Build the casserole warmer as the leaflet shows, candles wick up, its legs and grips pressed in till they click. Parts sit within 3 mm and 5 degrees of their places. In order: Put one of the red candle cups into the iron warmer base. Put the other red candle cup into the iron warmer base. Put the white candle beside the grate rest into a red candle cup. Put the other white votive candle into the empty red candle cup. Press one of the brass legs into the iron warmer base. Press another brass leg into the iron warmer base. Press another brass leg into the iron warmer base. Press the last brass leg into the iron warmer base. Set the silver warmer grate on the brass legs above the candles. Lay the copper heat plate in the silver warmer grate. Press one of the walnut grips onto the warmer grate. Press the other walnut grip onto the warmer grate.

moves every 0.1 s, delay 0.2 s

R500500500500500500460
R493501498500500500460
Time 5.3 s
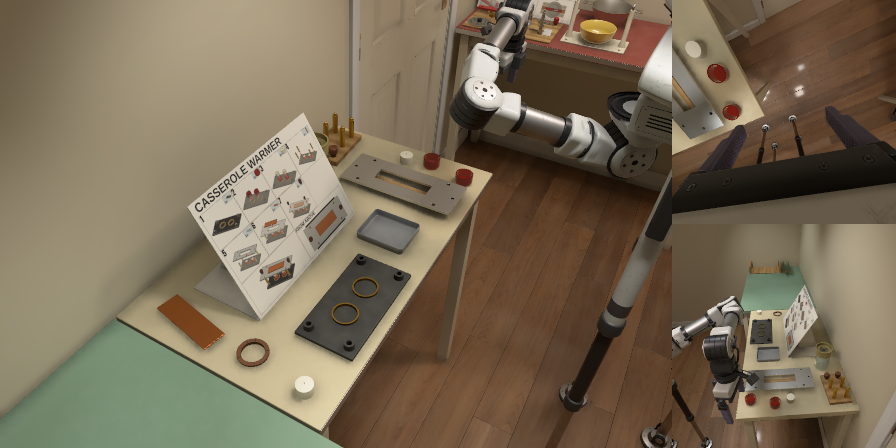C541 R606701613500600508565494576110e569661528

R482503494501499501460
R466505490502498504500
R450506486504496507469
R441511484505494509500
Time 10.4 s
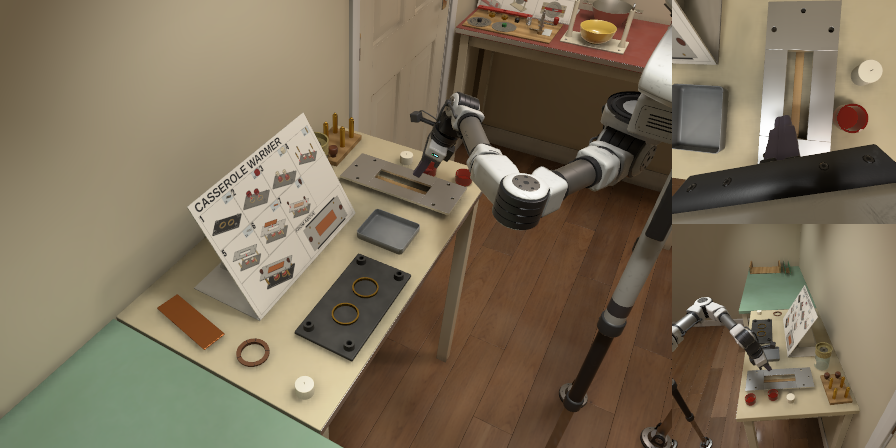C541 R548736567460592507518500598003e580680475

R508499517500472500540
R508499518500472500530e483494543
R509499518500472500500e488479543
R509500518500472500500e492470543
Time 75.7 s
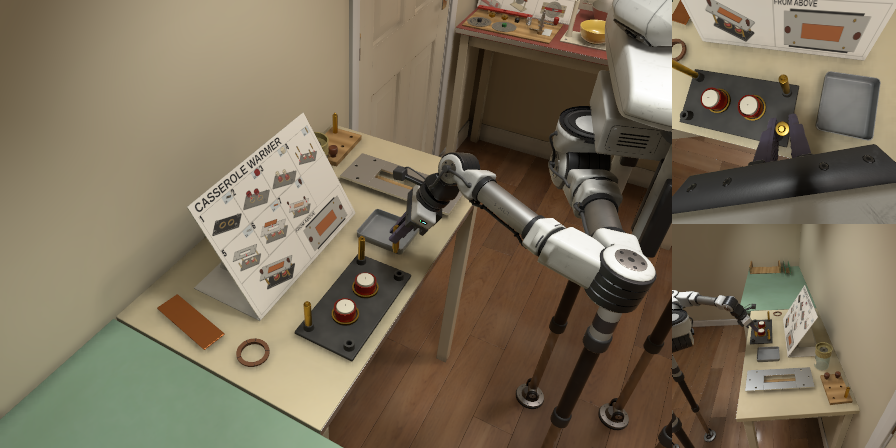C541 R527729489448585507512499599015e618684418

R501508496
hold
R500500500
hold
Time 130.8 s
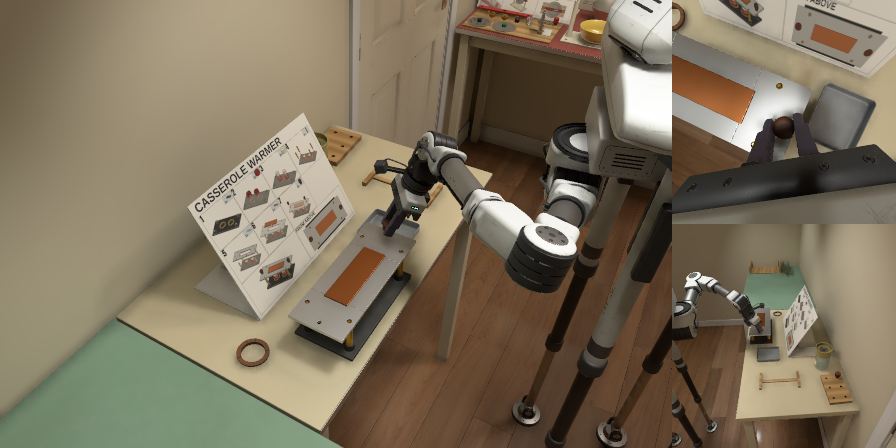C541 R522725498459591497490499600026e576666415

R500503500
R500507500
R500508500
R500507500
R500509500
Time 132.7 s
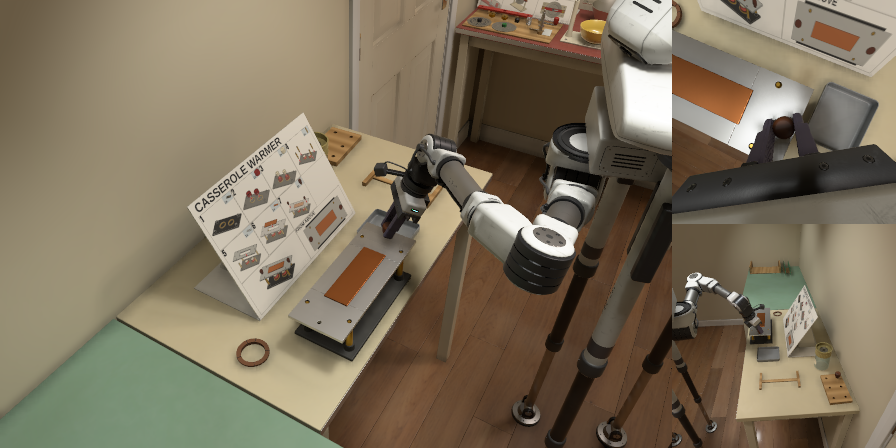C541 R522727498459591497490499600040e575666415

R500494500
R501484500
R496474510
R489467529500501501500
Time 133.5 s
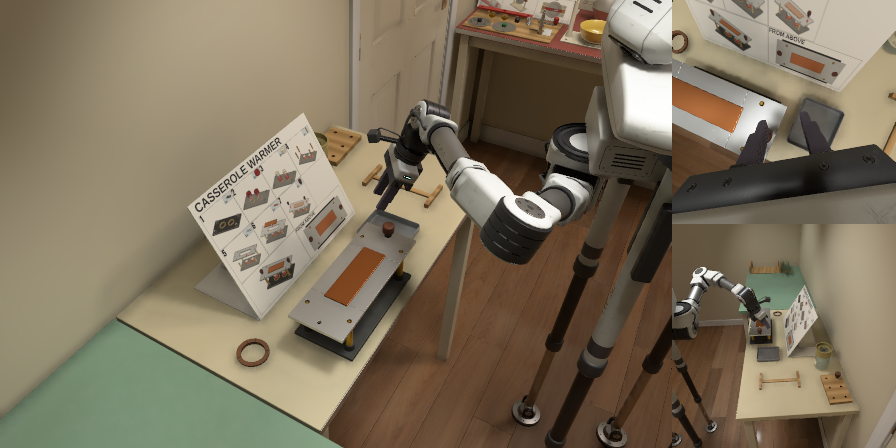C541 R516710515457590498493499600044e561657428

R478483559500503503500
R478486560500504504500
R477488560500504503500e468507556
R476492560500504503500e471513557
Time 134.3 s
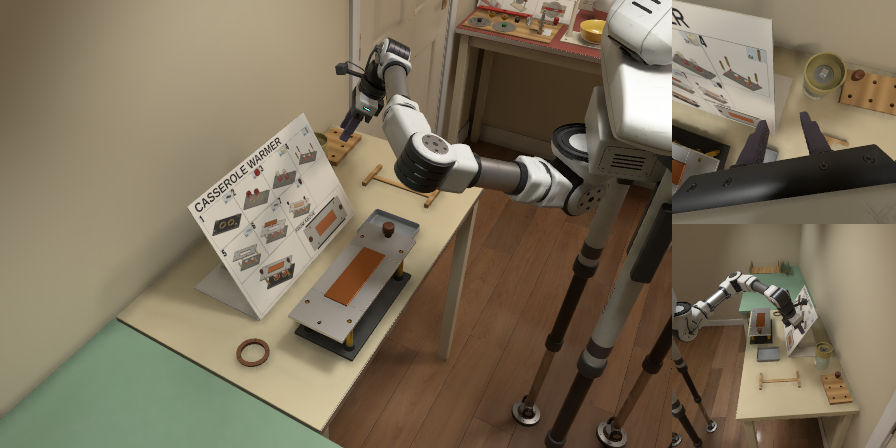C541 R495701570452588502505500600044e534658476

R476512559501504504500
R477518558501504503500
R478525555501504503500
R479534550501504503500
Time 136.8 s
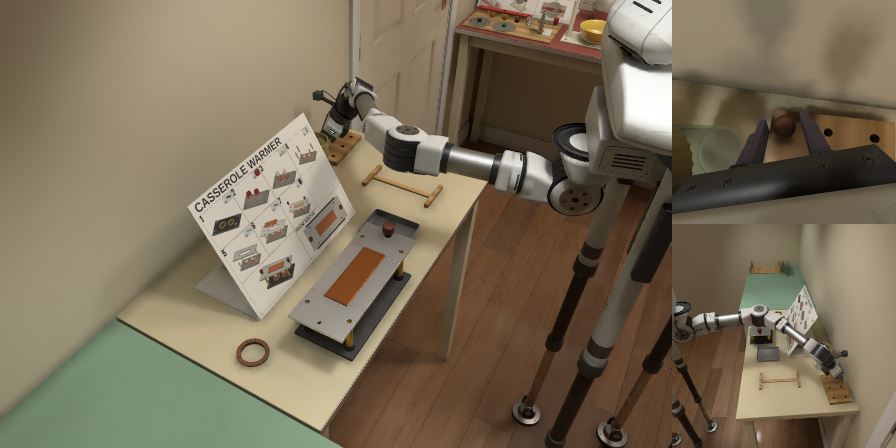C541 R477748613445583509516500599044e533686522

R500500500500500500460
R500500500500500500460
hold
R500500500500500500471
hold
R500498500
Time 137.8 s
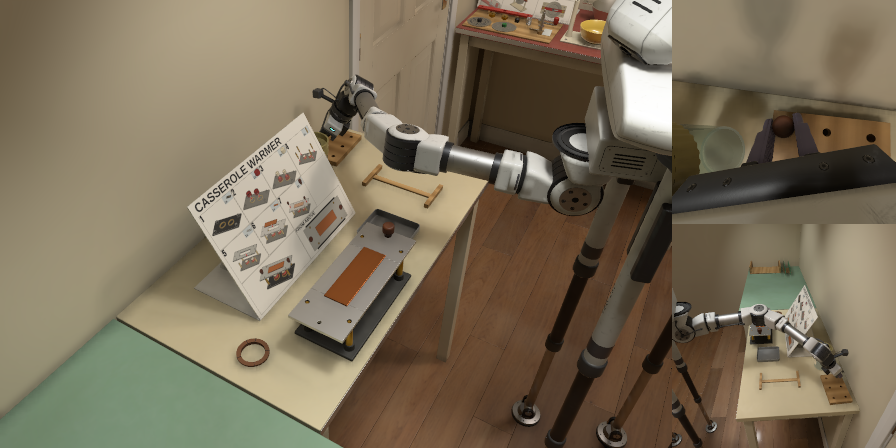C541 R477743613445583509516500599026e533683521

R512443476500497500500
R511445469499495499500
R509449461499494499500
R508454454499494500500
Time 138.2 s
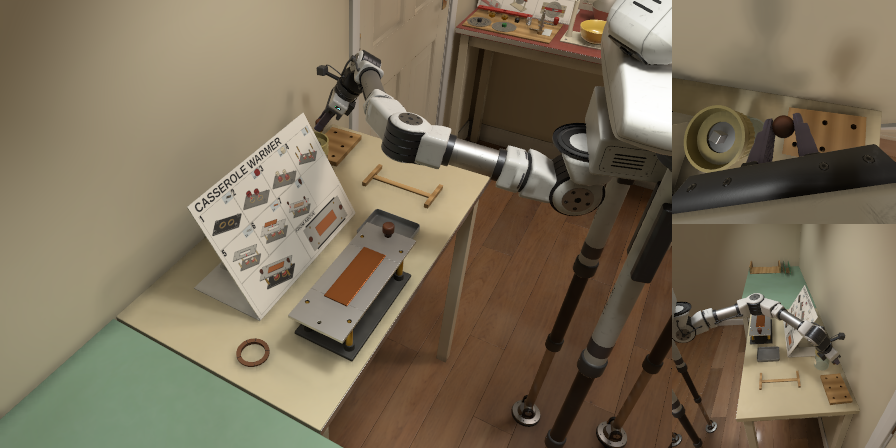C541 R482717602445583506511500599026e531670511

R507462446499494500500
R506469442500494499500
R505476438500493499500
R503482436499493499500
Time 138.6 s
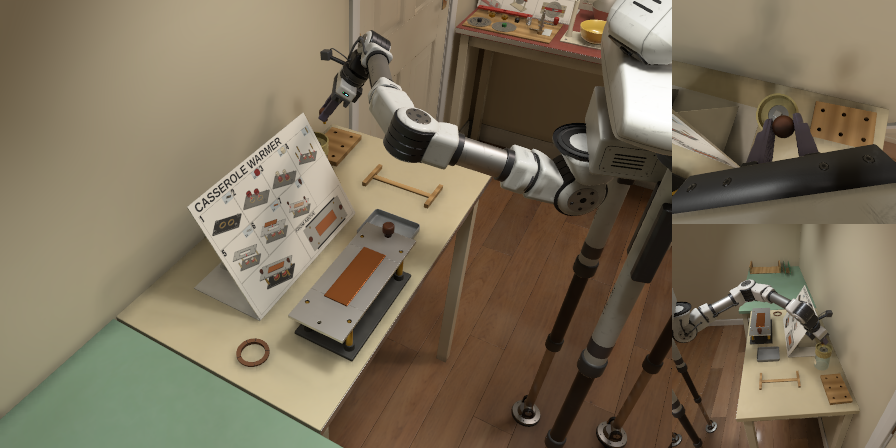C541 R485701579444583502502500600026e532659492

R502487435499494500500
R502492434499494499500
R501496433500493499500e515501444
R500499432500493499500
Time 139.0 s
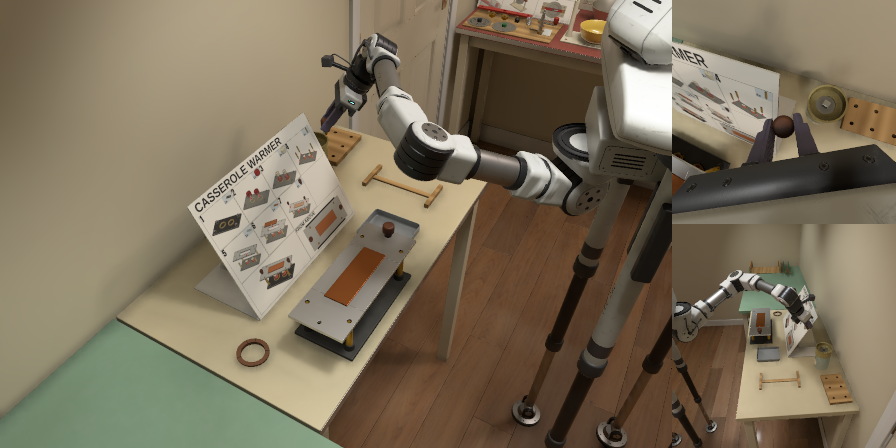C541 R486696555444583497494500600026e537655469

R500502432500494500500
R500505433499494500500
R499507434499494499500
R498509434500494499500
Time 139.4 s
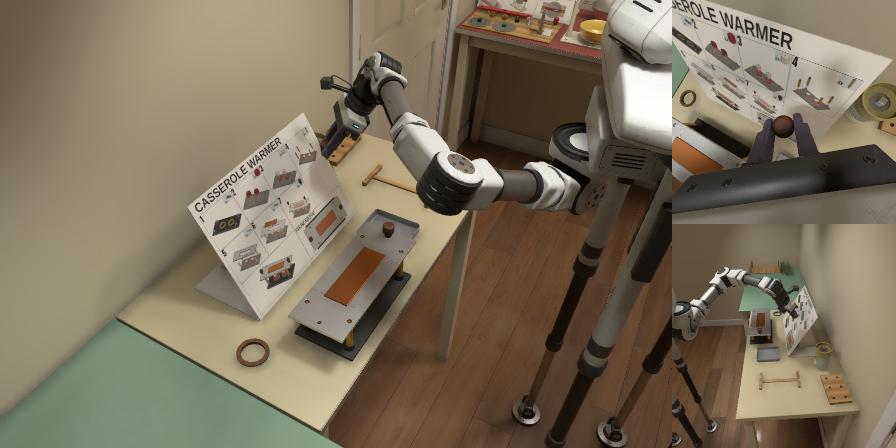C541 R487697526445583492485500599026e547656446

R498511434500494500500
R499512434500493500500
R499513436500493500500
R498515436500494500500
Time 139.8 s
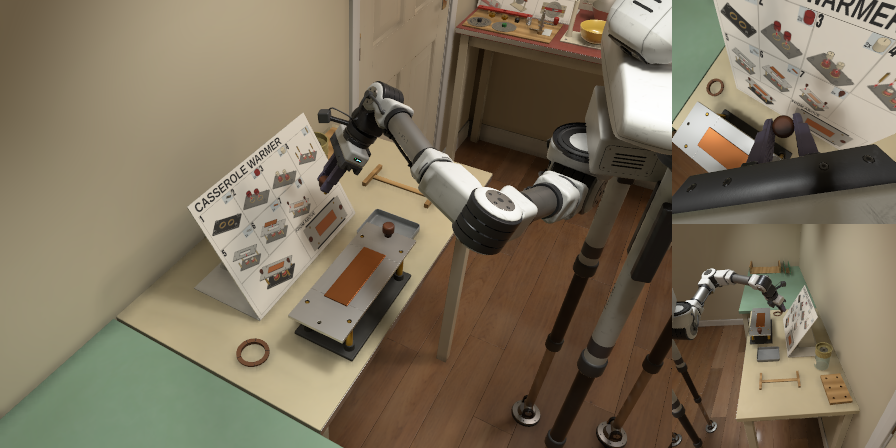C541 R487701498446583487476500597026e561661427

R497517436500494499500
R497517436500494499500
R497518437500494500500
R497520437499494500500
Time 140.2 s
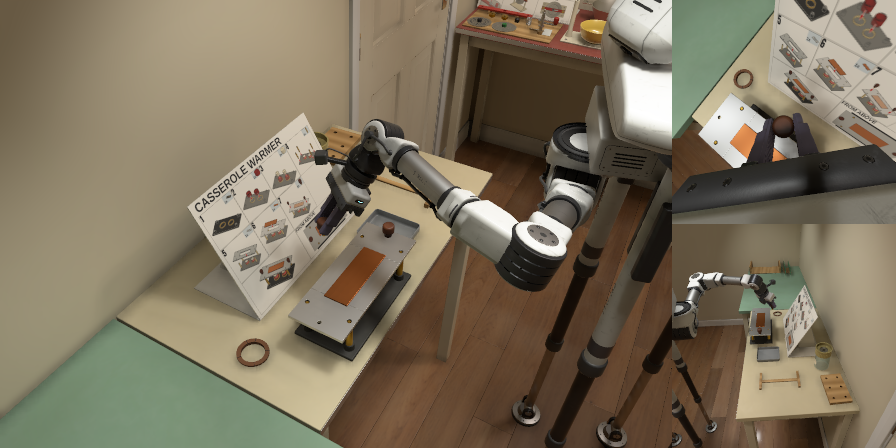C541 R486708471448584483468499595026e576668414

R497522438499495500500
R497523441500496500500
R498521452
R498517464
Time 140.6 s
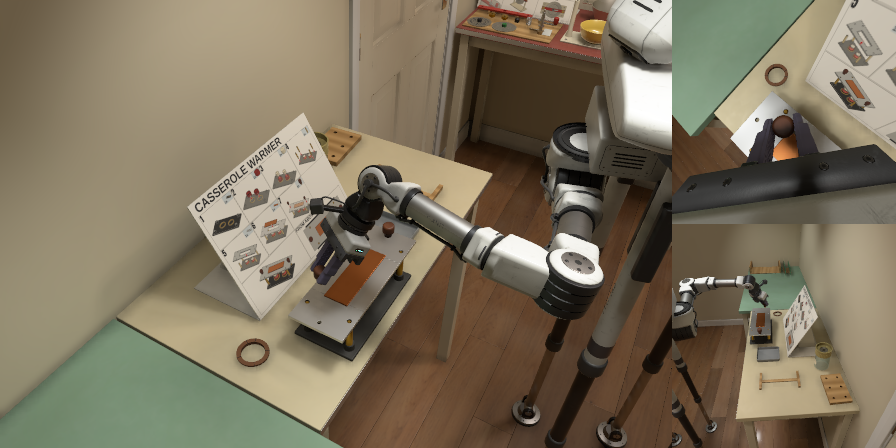C541 R485718442450584479460500592026e589676407

R498511480
R499506492
hold
hold
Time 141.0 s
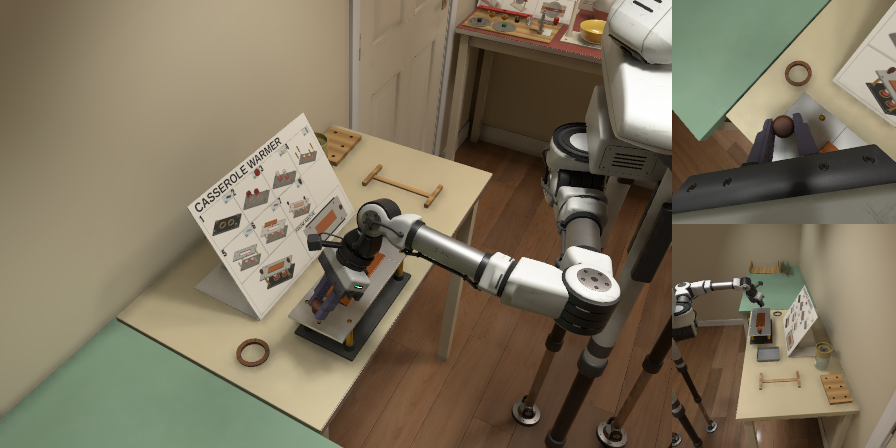C541 R485723434450584479461500592026e594680405

hold
R500503500500500501500
R500507501
R501508500
R500507500
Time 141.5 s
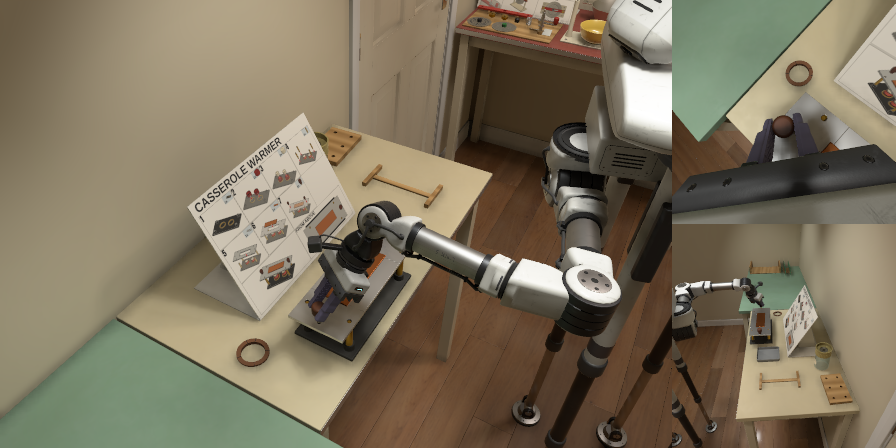C541 R485724434449583479460499592026e594681405

R500504500
hold
hold
hold
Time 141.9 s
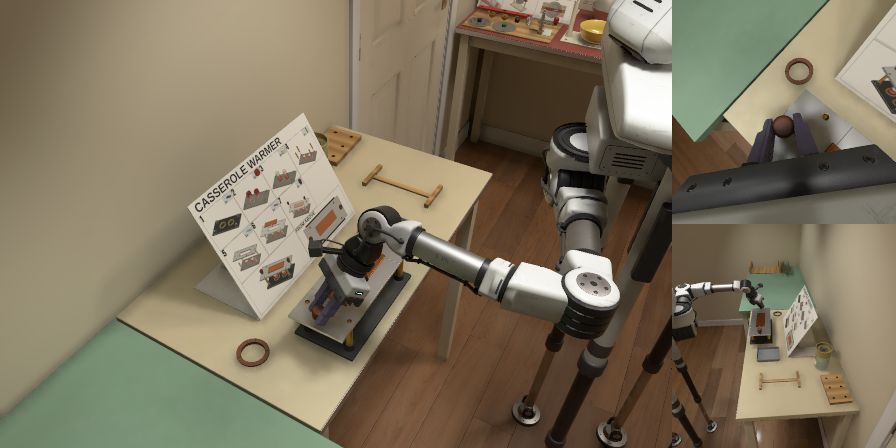C541 R485726434449583479460499592026e594682405

R500504500
R500507500
R500508500
R500507500
R500509500
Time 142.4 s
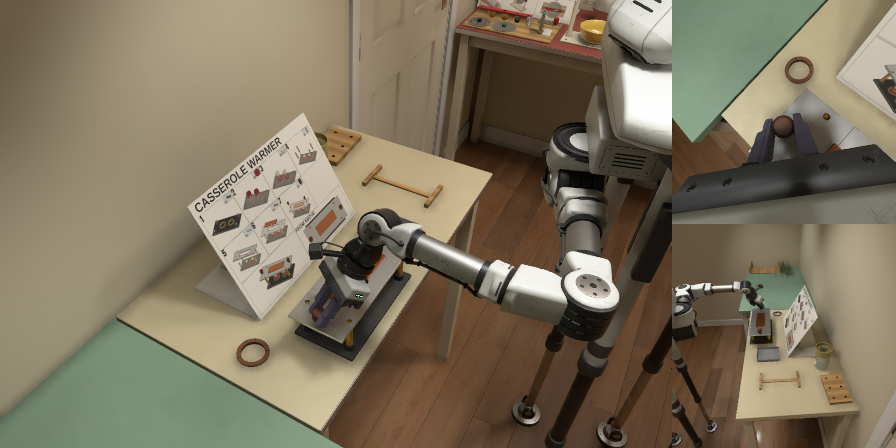C541 R485727434449583478461499592026e594683405

R500511500
R500511500
R500510500
R500505500
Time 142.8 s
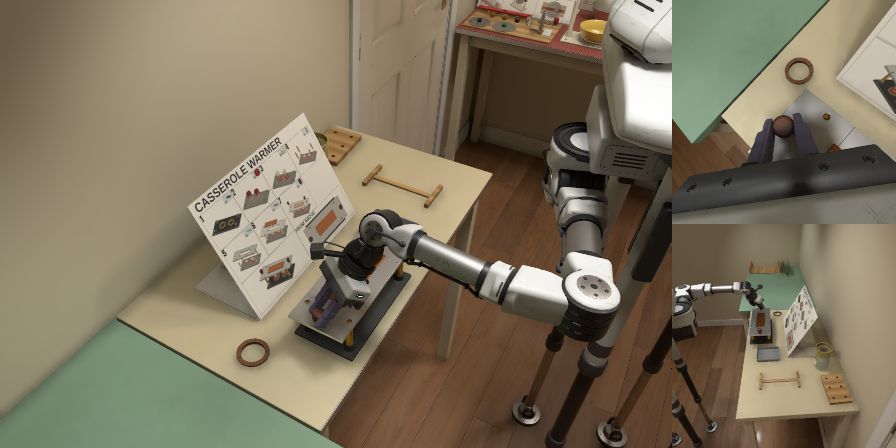C541 R485728434447582478461499592026e594683405

R500500500
R501499500
hold
hold
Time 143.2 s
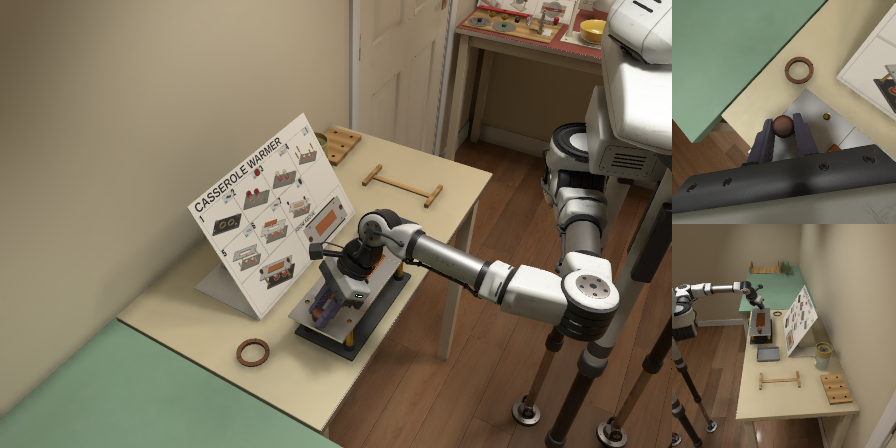C541 R485728434449583479461499592026e594683405

R500498500
hold
hold
R500498500500500501529
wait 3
R501499500
hold
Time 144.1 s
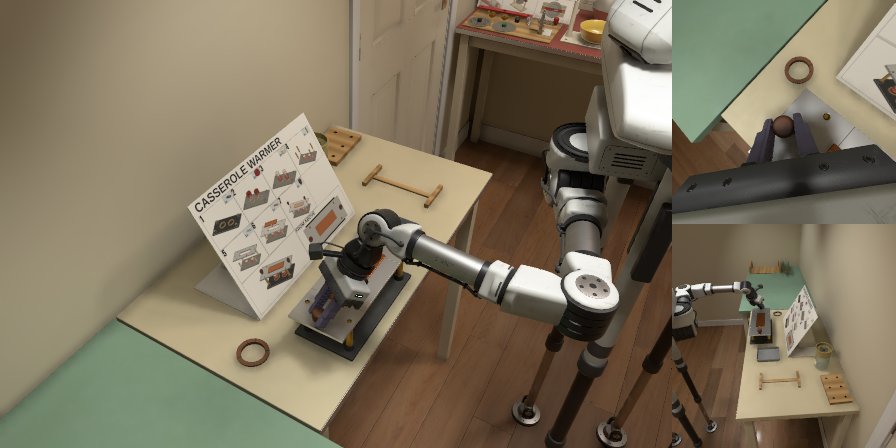C541 R484727434448583479461499592040e594682405

hold
hold
R500496500
R500488500500500499500
R501474501501500497500
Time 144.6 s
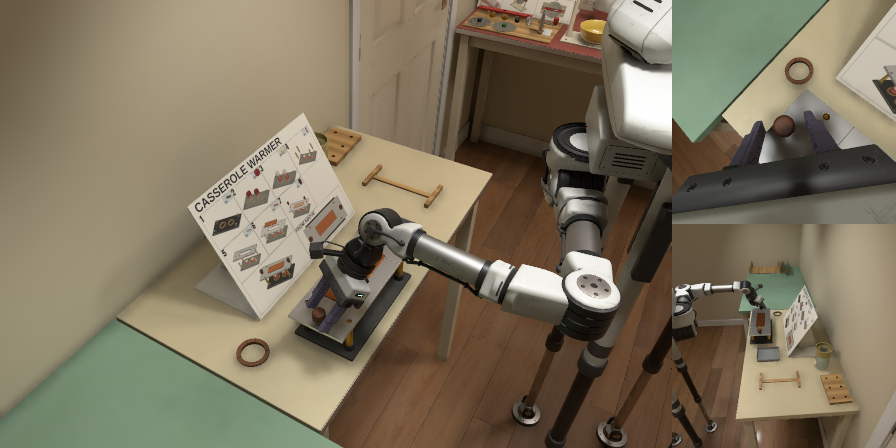C541 R485726434449583479460499592055e595682405

R504460503502500495500
R511452505503500492500
R519452508503500491500
R524463510503500492500
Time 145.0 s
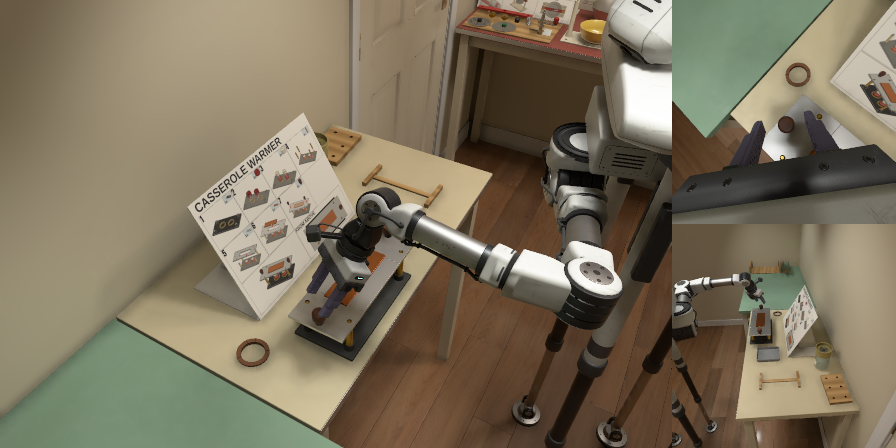C541 R487711435455587481460499592055e593673406

R525480510502500494500
R519493508
R509499504
R503502501
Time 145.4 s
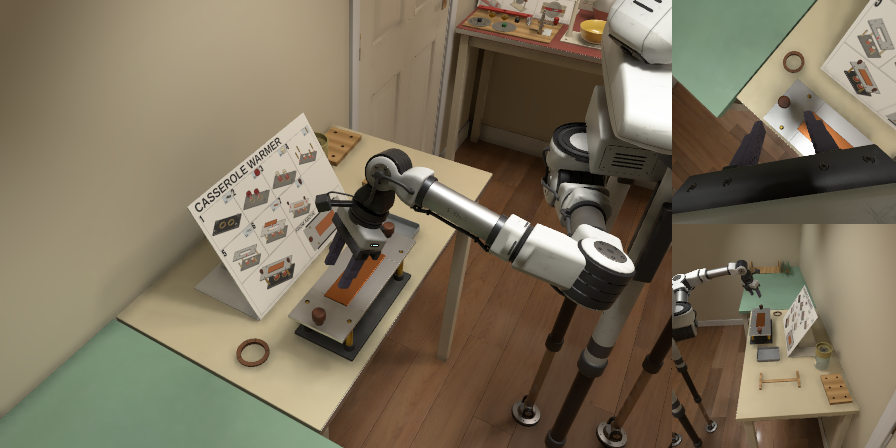C541 R497700440462591484461500592055e596666407

R500502500
hold
hold
hold
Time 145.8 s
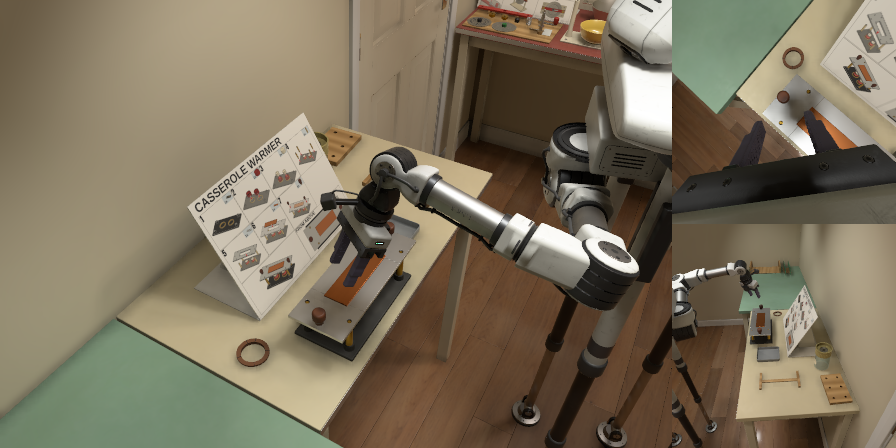C541 R497701440462591484461500592055e596666407

hold
hold
hold
hold
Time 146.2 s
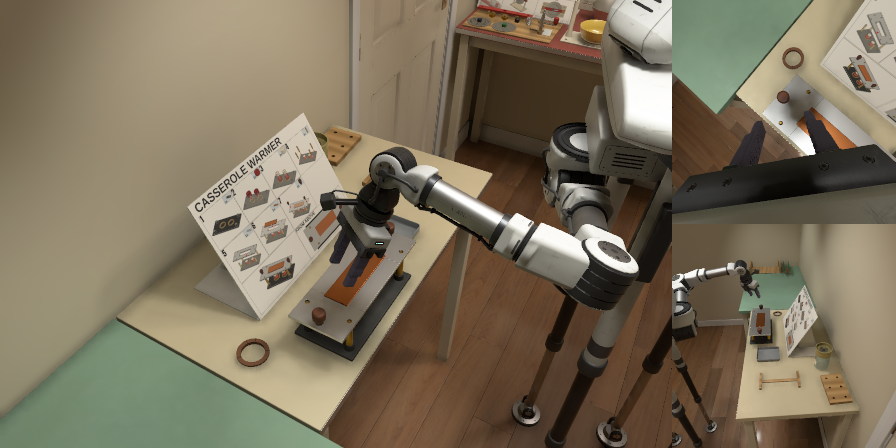C541 R497701440462591484461500592055e596666407

hold
hold
hold
hold
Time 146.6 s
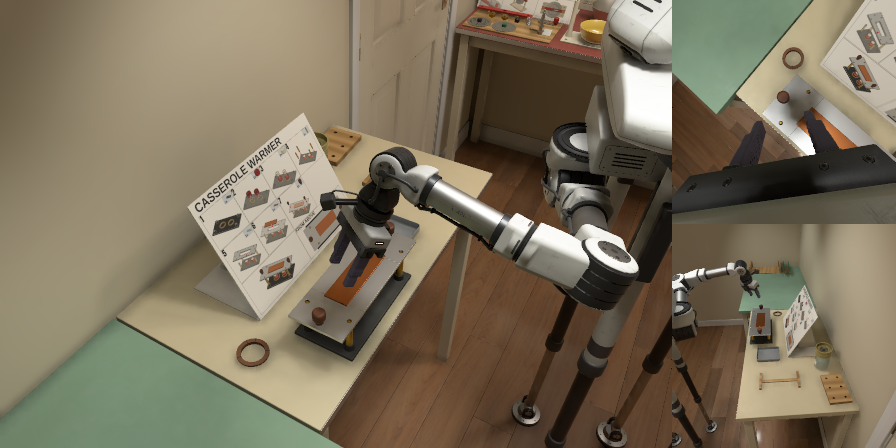C541 R497701440462591484461500592055e596666407

done
